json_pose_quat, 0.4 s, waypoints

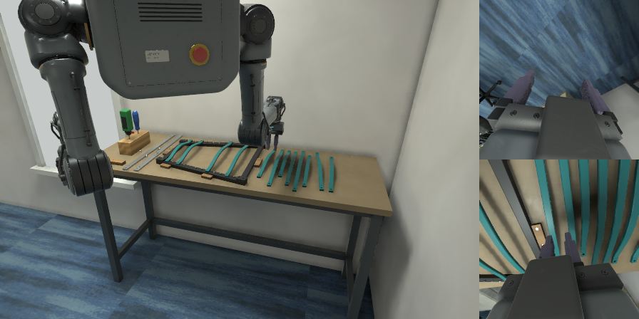R 360 -509 88, 0 0 -100, -62 -79 0, 24. L 259 294 133, 0 0 -100, 0 -100 0, 94. Base. Camera -804 135 641, 84 -34 -42, -38 -93 0
{"right": {"position": [0.360, -0.509, 0.088], "rotation": [0.002, -0.945, 0.326, 0.001], "gripper": 0.024}, "left": {"position": [0.259, 0.294, 0.133], "rotation": [0.000, 1.000, 0.000, 0.000], "gripper": 0.094}, "base": [0.000, 0.000, 0.000]}

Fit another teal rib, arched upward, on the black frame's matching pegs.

{"right": {"position": [0.249, -0.603, 0.088], "rotation": [-0.001, -0.945, 0.326, 0.002]}}
